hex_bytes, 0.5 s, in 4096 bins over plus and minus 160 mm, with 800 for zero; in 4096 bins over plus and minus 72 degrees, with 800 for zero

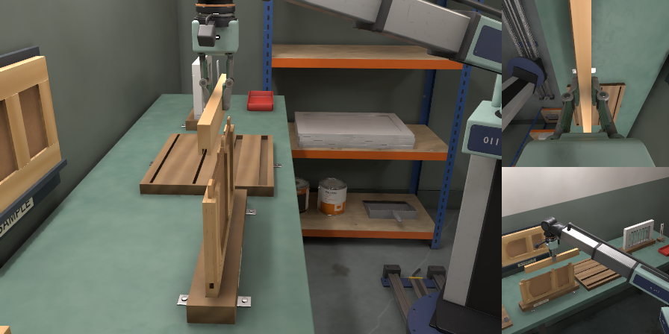R -57 197 794, 0 100 1, -100 0 4, 17. Base. Camera 441, 0 38 93, 100 0 0

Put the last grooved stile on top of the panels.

9617BD8DF800800800FF5800800800
